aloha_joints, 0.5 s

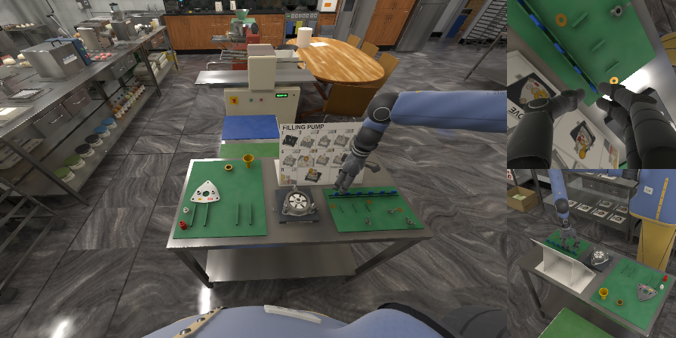R joints 107 62 -121 117 -73 4 4, 613 -414 87, -8 4 -100, -75 66 8, 19, tips 0 -22 176, 15 19 178, -15 20 178. Torso joints 787. Base. Camera 136 -10 723, 68 -2 -73, -3 -100 0
[1.862, 1.087, -2.108, 2.037, -1.279, 0.075, 0.063, 0.12, 0.000, -0.022, 0.176, 0.015, 0.019, 0.178, -0.015, 0.020, 0.178, 0.787, 0.000, 0.000, 0.000]

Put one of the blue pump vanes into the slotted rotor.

[1.880, 1.131, -2.153, 1.989, -1.263, 0.082, -0.040, 0.12, 0.000, -0.022, 0.176, 0.015, 0.020, 0.178, -0.015, 0.020, 0.178, 0.785, 0.000, 0.000, 0.000]
